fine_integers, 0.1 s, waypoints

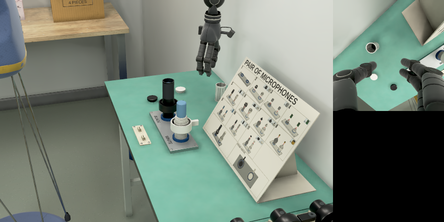R 826 -123 971, -2 1 -100, -73 -68 1, 61, tips 0 -43 177, 15 41 178, -15 41 178. Base. Camera 138 -1417 1576, 32 82 -48, 93 -37 0
82617,-12299,97133,28812,-12485,-371,6136,0,-4269,17685,1517,4139,17807,-1517,4096,17804,0,0,0

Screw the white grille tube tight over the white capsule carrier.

87800,-10538,93140,27599,-15088,-105,6184,0,-4293,17687,1517,4146,17811,-1517,4109,17806,8,3,1
